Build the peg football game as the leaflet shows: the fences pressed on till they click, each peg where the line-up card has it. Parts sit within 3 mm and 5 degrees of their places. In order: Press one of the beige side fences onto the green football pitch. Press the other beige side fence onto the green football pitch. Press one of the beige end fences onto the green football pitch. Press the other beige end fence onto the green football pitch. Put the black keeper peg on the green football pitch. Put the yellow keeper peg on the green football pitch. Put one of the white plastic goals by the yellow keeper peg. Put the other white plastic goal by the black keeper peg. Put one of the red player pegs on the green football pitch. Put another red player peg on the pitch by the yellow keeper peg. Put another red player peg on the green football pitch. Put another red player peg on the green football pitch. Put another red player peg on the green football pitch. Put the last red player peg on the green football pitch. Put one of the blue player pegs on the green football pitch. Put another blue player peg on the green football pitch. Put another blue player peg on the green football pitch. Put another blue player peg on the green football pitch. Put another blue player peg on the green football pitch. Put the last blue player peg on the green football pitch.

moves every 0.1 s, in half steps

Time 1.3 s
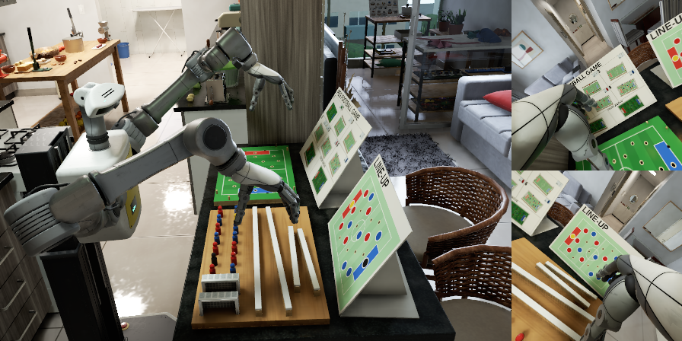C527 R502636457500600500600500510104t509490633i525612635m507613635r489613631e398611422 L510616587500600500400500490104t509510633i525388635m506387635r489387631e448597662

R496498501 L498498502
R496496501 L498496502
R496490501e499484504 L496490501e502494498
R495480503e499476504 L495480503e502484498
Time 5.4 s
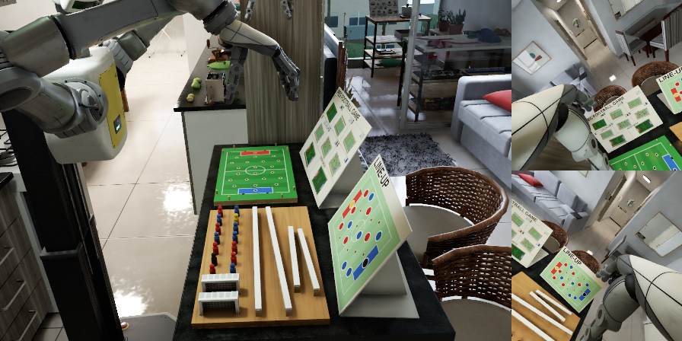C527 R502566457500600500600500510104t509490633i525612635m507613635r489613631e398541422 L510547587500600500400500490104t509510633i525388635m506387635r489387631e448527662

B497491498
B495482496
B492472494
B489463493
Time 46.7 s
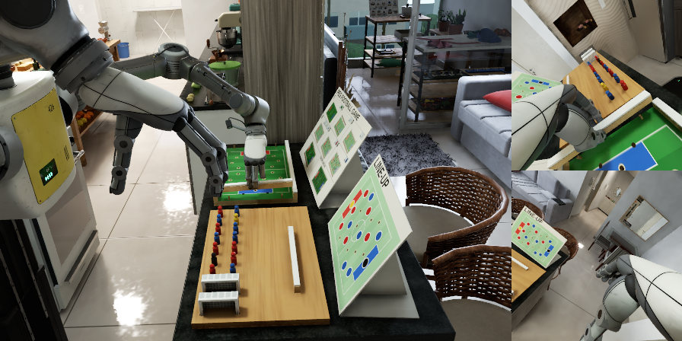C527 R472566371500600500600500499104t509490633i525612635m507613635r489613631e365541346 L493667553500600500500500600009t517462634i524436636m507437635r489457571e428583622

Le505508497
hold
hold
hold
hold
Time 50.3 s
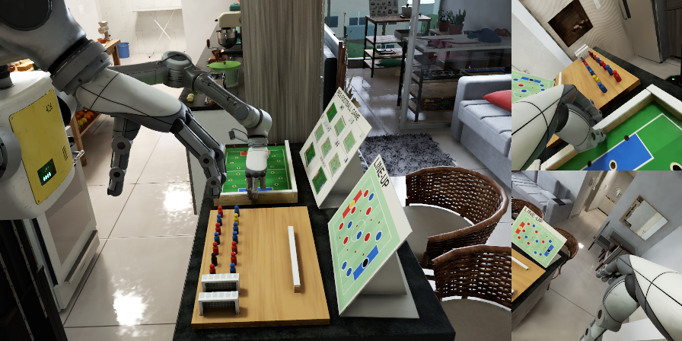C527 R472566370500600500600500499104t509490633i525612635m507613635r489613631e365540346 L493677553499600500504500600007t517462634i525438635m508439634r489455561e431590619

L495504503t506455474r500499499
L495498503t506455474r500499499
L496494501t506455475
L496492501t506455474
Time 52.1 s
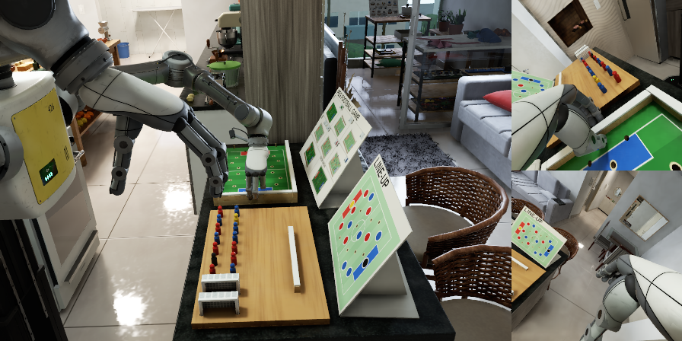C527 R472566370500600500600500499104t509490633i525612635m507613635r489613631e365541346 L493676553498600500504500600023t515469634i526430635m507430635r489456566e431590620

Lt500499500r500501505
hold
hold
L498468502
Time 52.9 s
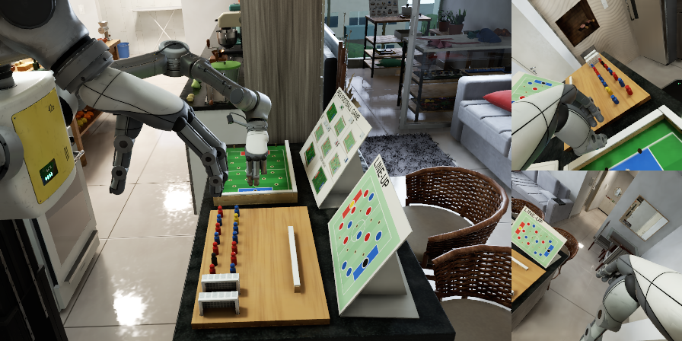C527 R472566371500600500600500499104t509490633i525612635m507613635r489613631e365541346 L494659550499600500497500600021t516468634i526431635m507431635r489457571e429580621

L518414444500468500500
L519422441500464500500
L517430438500464500500
L517436440498464498500e517456475
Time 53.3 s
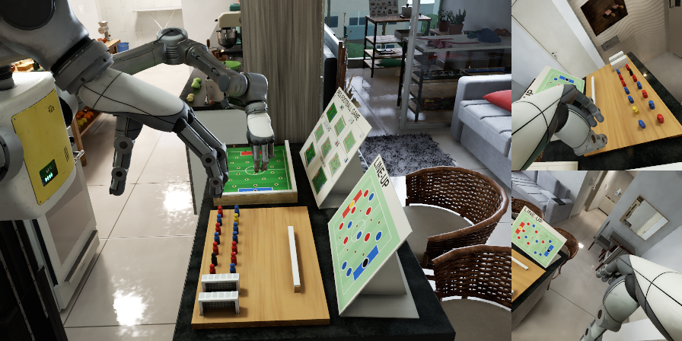C527 R472566370500600500600500499104t509490633i525612635m507613635r489613631e365541346 L499642536498600501471499596021t516468634i526431635m507431635r489457571e431569618

L517442440498464498500e518452471
L517450440498464498500e523464466
L517462438500464498500
L517474438500464498500
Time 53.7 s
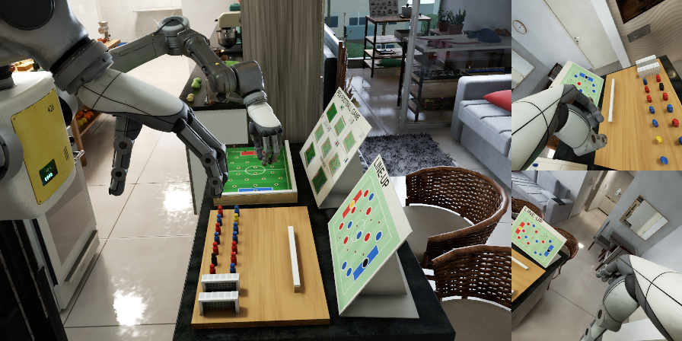C527 R472566370500600500600500499104t509490633i525612635m507613635r489613631e365541346 L503631523499600500446499584021t516468634i526431635m507431635r489457571e436561611

L517484440498464498500
L519494441498464500500
L519506441500464500500
L519518441500462498500
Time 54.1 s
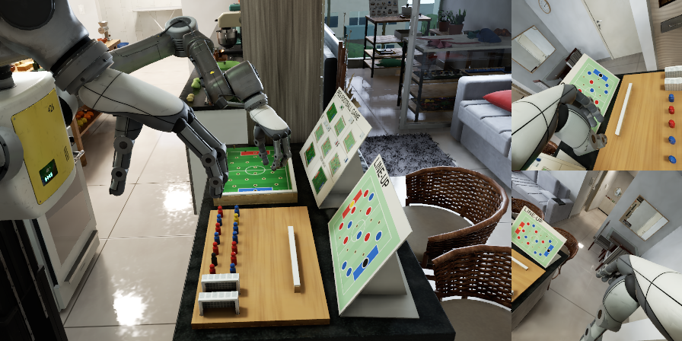C527 R472566370500600500600500499104t509490633i525612635m507613635r489613631e365541346 L508629509498600500425499566021t516468634i526431635m507431635r489457571e444561601

L517528440500462498500
L517540440500464498500
L519550441500464498500e544546427
L519558441500464498500e541548423
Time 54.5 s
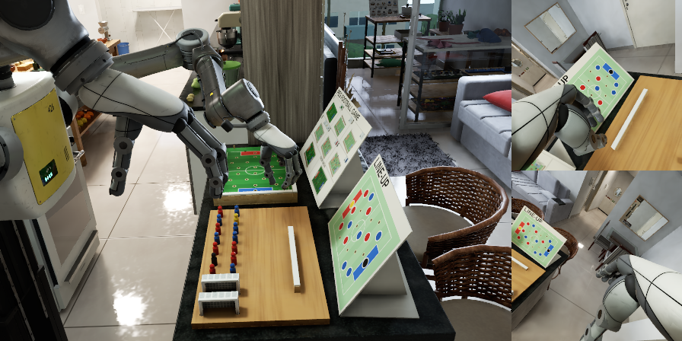C527 R472566370500600500600500499104t509490633i525612635m507613635r489613631e365541346 L513637495499600499410499543021t516468634i526431635m507431635r489457571e453569587

L516566442500464498500e538558414
L516570442500462498500e533560409
L516572442500464498500
L513570450502468498500
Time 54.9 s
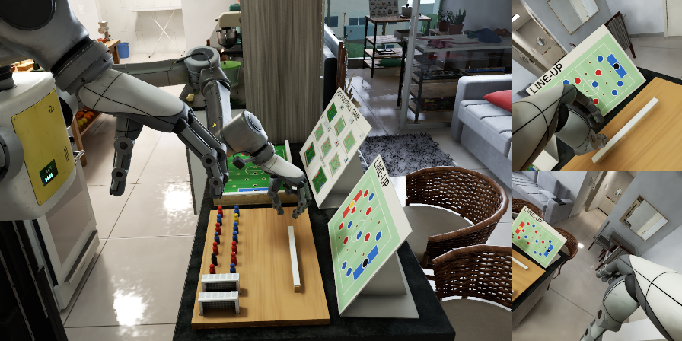C527 R472566370500600500600500499104t509490633i525612635m507613635r489613631e365541346 L517652482499600499401499517021t516468634i526431635m507431635r489457571e460581569

L511564459502474498500
L505556475500482498500
L502544488500490498500
L500524498500494498500
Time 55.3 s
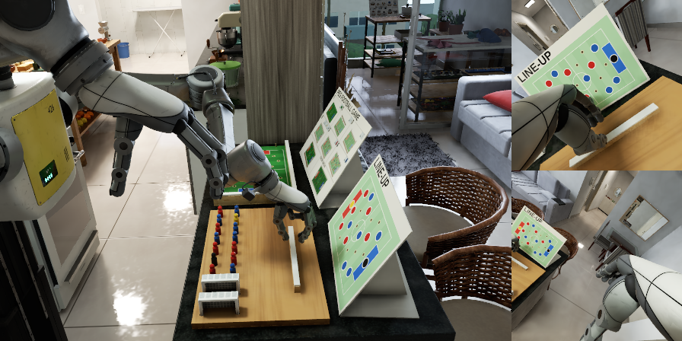C527 R472566370500600500600500499104t509490633i525612635m507613635r489613631e365541346 L519664474499600500400499502021t516468634i526431635m507431635r489457571e462590557

L498508502
hold
hold
L498516502
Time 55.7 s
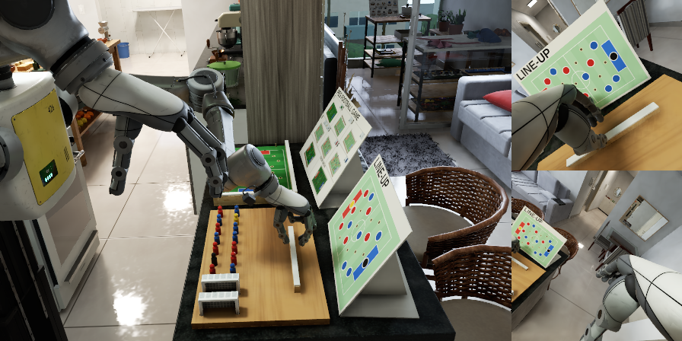C527 R472566370500600500600500499104t509490633i525612635m507613635r489613631e365541346 L519665474500600500400500501021t516468634i526431635m507431635r489457571e462592556

L499534504e498520491
L499542504e499522487
L497540504
L497530504
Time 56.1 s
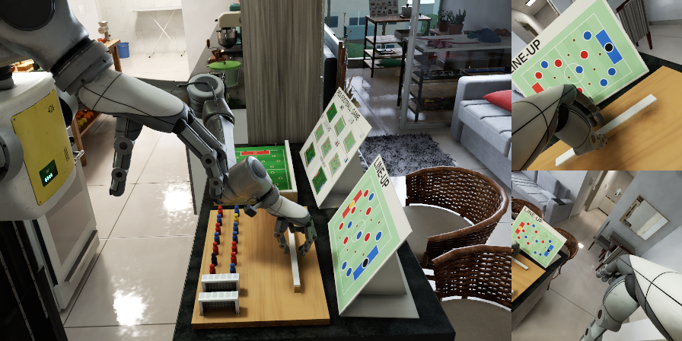C527 R472566370500600500600500499104t509490633i525612635m507613635r489613631e365541346 L520674474500600500400500501021t516468634i526431635m507431635r489457571e462596555

L497516504
L495508503
hold
L498498502
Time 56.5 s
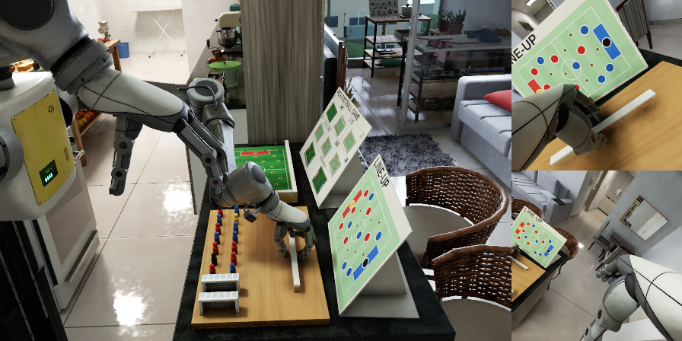C527 R472566370500600500600500499104t509490633i525612635m507613635r489613631e365541346 L519676475500600500400500501021t516468634i526431635m507431635r489457571e461598555

hold
Lt501493500i499508500m499508500
Lt501492500
Lt501494500m500506500
Lt501494500i500504500m500504500
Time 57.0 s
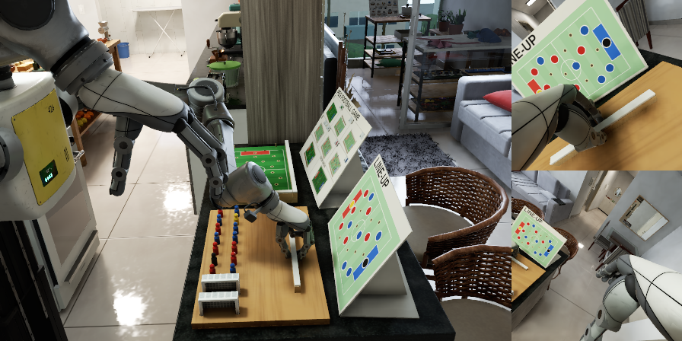C527 R472566370500600500600500499104t509490633i525612635m507613635r489613631e365541346 L520676474500600500400500501011t516464635i525437636m506437636r489457571e461598555

Lt502491499i500505500m500505499
Lt502488497i499506498m500506497
Lt503485496i499507497m500507496
Lt503483494m500508495
Lt504481492i498508496m499509494
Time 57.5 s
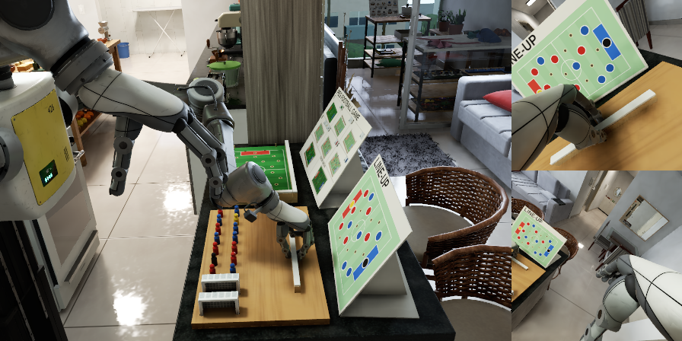C527 R472566370500600500600500499104t509490633i525612635m507613635r489613631e365541346 L520676475500600500400500501009t516463635i526437636m507437636r489457571e461598555

hold
hold
hold
hold
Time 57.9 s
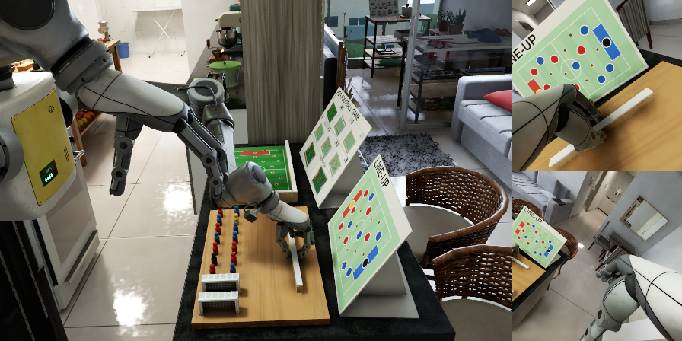C527 R472566370500600500600500499104t509490633i525612635m507613635r489613631e365541346 L520676474500600500400500501009t516462634i524437635m506438635r489457571e461598555

hold
hold
L497496504
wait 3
L498466502
L499434506
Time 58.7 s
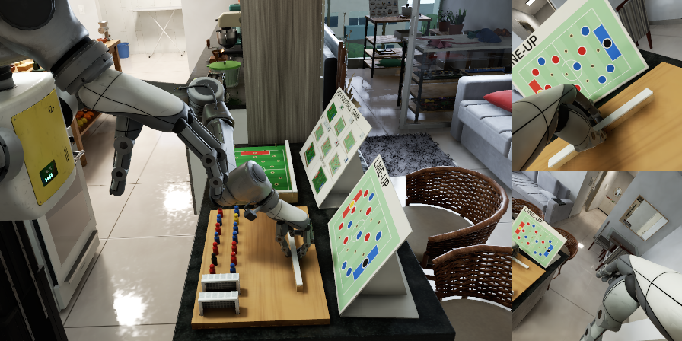C527 R472566370500600500600500499104t509490633i525612635m507613635r489613631e365541346 L520674475500600500400500501009t516462634i524437635m506438634r489457571e461597555

L498418528500494500500e503448523
L499418553500488500500e500444539
L502438580500482502500e494460556
L505462601500476502500e488472565
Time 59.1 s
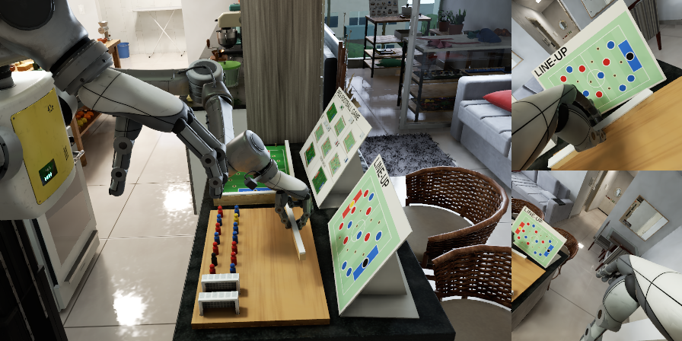C527 R472566370500600500600500499104t509490633i525612635m507613635r489613631e365541346 L520658485501600500400500493009t516462634i524437635m506438634r489457571e461586565

L505480613500472502500e488484565
L505490613500472500500e482490566
L505498613502472500500e481498561
L505498613502472500500e481498559
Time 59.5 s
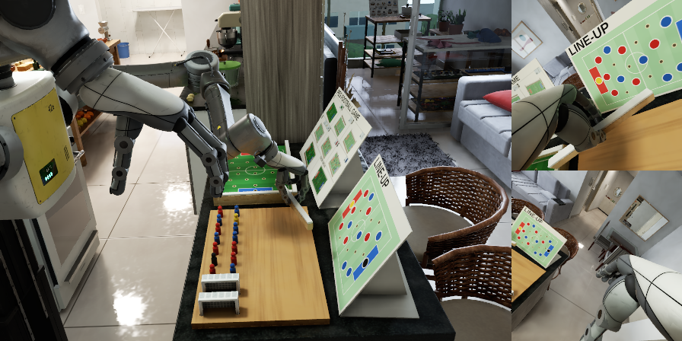C527 R472566370500600500600500499104t509490633i525612635m507613635r489613631e365541346 L522655509501600499404500472009t516462634i524437635m506438634r489457571e457583581

L503500613502474500500e478496559
L501500613502474500500e476494556
L501500613500472502500e474494556
L499500612500472502500e472498554
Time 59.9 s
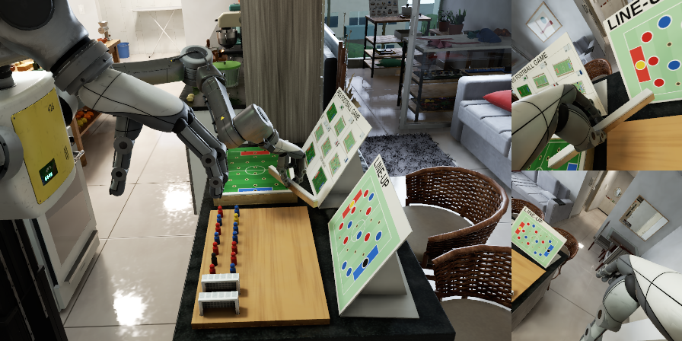C527 R472566370500600500600500499104t509490633i525612635m507613635r489613631e365541346 L522655533500600499412500453009t516462634i524437635m506438634r489457571e451582595

L495500611500472500500e471496551
L493500611502472500500e469494549
L489500610502472500500e468492546
L487500612502472500500e466496546
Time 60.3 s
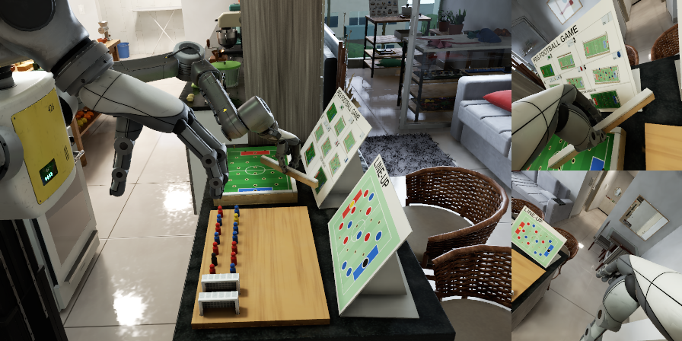C527 R472566370500600500600500499104t509490633i525612635m507613635r489613631e365542346 L521656557500600499423500436009t516462634i524437635m506438634r489457571e443580606

L485498611500472500500e464492544
L481500610500474500500
L479498610502474500500
L477498610502472500500
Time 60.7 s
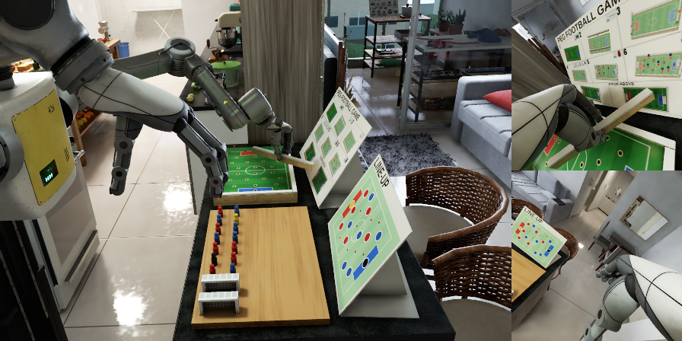C527 R472566370500600500600500499104t509490633i525612635m507613635r489613631e365541346 L518656582500600499438500421009t516462634i524437635m506438634r489457571e434579616

L473500609502472500500e464494533
L470498606500472500500e462490533
L468498606500474500500e463488529
L466500605502474500500
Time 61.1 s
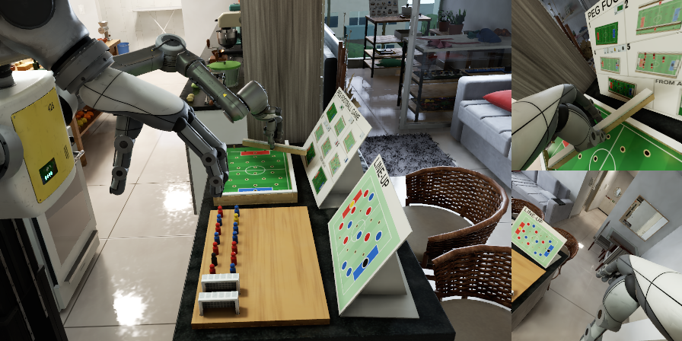C527 R472566371500600500600500499104t509490633i525612635m507613635r489613631e365541346 L512656605500600499456499410009t516462634i524437635m506438634r489457571e425577624

L464498605502472500500
L464498605500472500500
L464502605500474500500
L464502603502474500500e472496517
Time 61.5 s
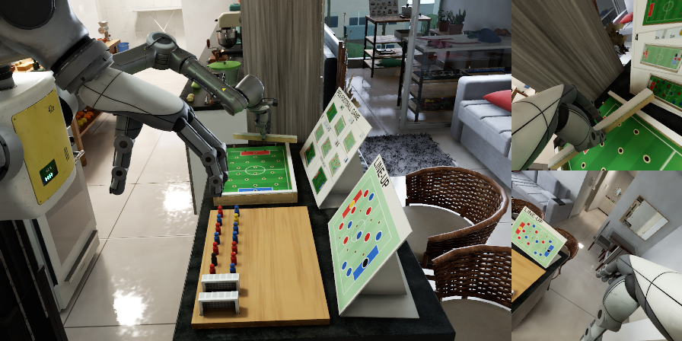C527 R472566371500600500600500499104t509490633i525612635m507613635r489613631e365541346 L504656629500600499475499403009t516462634i524437635m506438634r489457571e416576630

L464508603502472500500e479498512
L465514599502474498500e486504509
L468526583500478500500
L476534565500484500500
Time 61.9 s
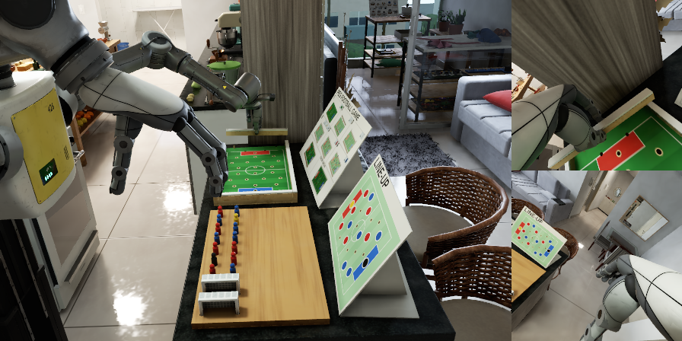C527 R472566371500600500600500499104t509490633i525612635m507613635r489613631e365541346 L497660650500600499495499400009t516462634i524437635m506438634r489457571e411576633

L484538539502490500500
L492534517
L495520505502498498500
hold
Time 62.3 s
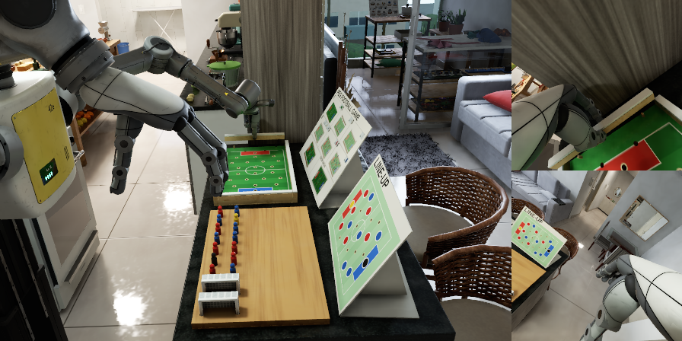C527 R472566371500600500600500499104t509490633i525612635m507613635r489613631e365541346 L495668656500600500499500400009t516462634i524437635m506438634r489457571e412580633

hold
hold
hold
hold
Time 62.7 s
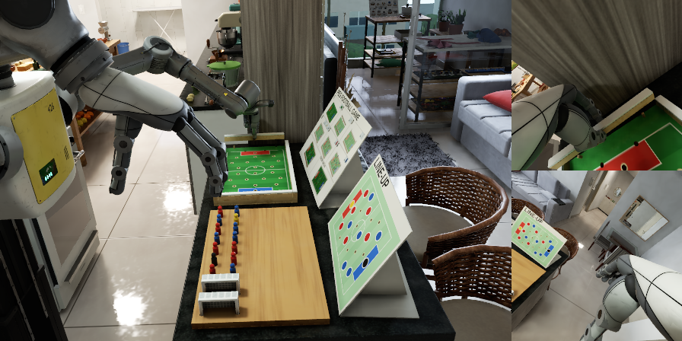C527 R472566371500600500600500499104t509490633i525612635m507613635r489613631e365541346 L495668656500600500500500400009t516462634i524437635m506438634r489457571e412580633

L500500498
L501498496
L499498496
hold
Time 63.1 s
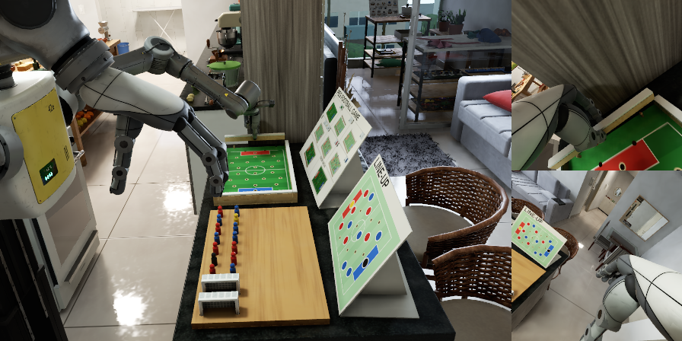C527 R472566371500600500600500499104t509490633i525612635m507613635r489613631e365541346 L495668655500600500500500400009t516462634i524437635m506438634r489457571e412580633

hold
hold
L496498499500506498500
L494500499499510496500
L494502499499506496500
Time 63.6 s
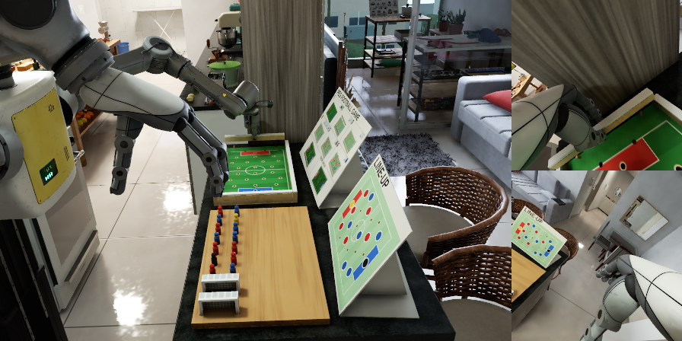C527 R472566371500600500600500499104t509490633i525612635m507613635r489613631e365541346 L495668655502600500496500400009t516462634i524437635m506438634r489457571e410580634

L496506499500502498500
L498510500
L498514498
L498514498
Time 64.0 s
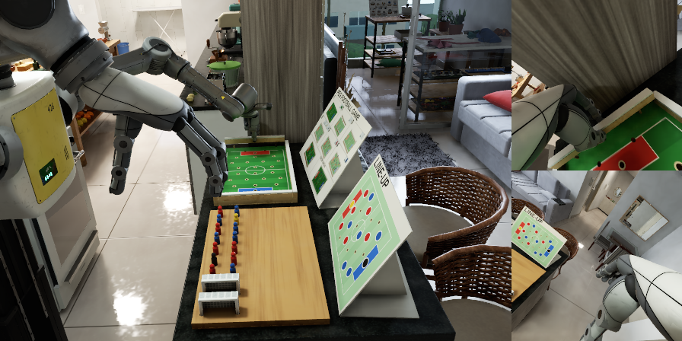C527 R472566371500600500600500499104t509490633i525612635m507613635r489613631e365541346 L495671655502600500495500400009t516462634i524437635m506438634r489457571e411581634

L498512500
L496510499
L496510499
hold
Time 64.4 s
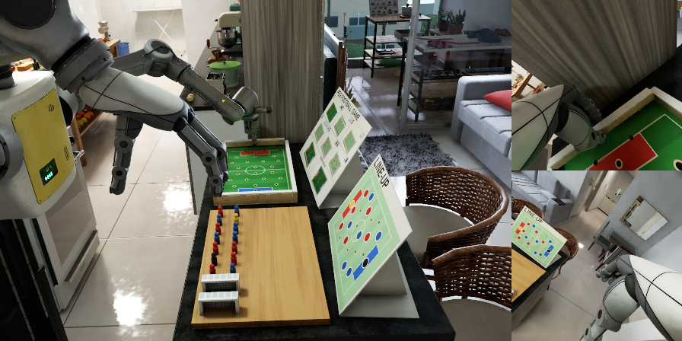C527 R472566371500600500600500499104t509490633i525612635m507613635r489613631e365541346 L495674655502600500495500400009t516462634i524437635m506438634r489457571e411583633

hold
hold
L498504500t502484495i500507498m500506498r500500499
L498512500t504467485i498516494m499514493r500500497
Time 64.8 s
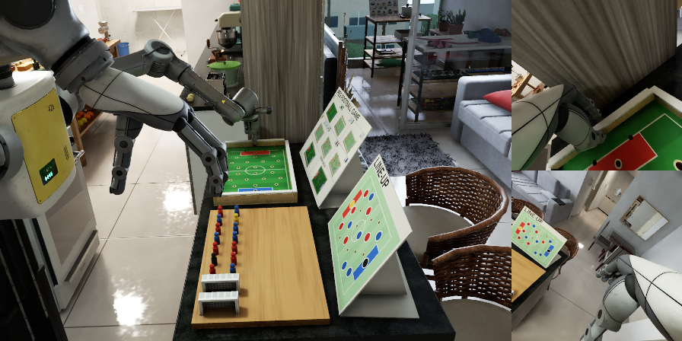C527 R472566371500600500600500499104t509490633i525612635m507613635r489613631e365541346 L495674655502600500495500400009t516462634i525437635m506437635r489457571e411583633

L498516500t507454474i496523489m499521488r500500497
L498516500t506455474r500500497
L496520499t506455474r500500497
L496526499t507454473r500500497e509510494
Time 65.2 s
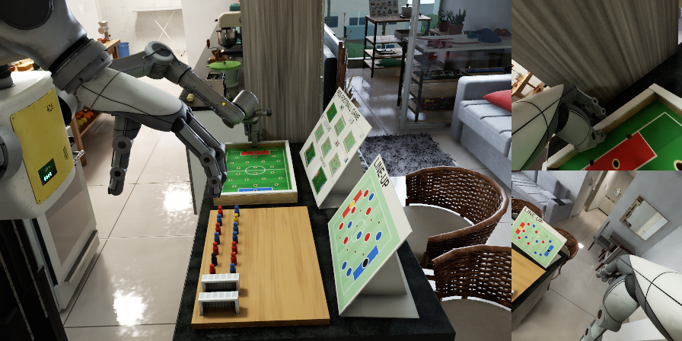C527 R472566370500600500600500499104t509490633i525612635m507613635r489613631e365541346 L495676655503600501496501400007t517462634i533438635m505439634r489457567e412585633

L498526500t507454473i488523489r500500497
Lt507454474i489520491r500499497
Lt506455474i492522490r500499497
Lt506456474
